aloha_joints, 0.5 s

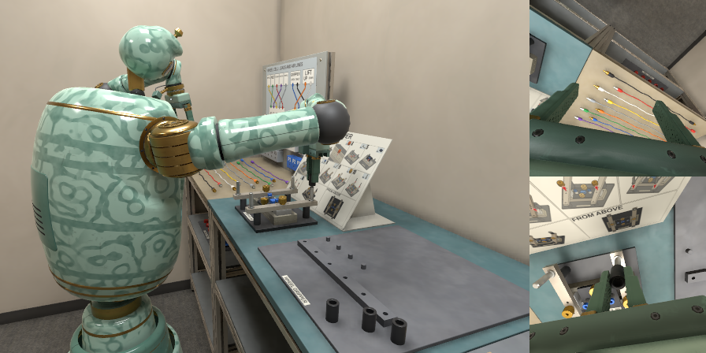R joints 113 38 -95 90 -118 113 35, 550 -200 141, 0 0 -100, -34 -94 0, 20. L joints 155 70 -107 128 157 -123 101, 379 299 273, 21 0 -98, -1 100 0, 110. Torso joints 254. Base. Camera -214 -864 388, 63 74 -24, 76 -65 0
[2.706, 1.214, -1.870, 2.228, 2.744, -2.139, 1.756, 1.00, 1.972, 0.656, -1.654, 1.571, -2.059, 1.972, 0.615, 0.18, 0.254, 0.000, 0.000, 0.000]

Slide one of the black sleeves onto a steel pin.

[2.706, 1.214, -1.870, 2.228, 2.744, -2.139, 1.756, 1.00, 1.946, 0.661, -1.654, 1.580, -2.067, 1.947, 0.632, 0.00, 0.254, 0.000, 0.000, 0.000]
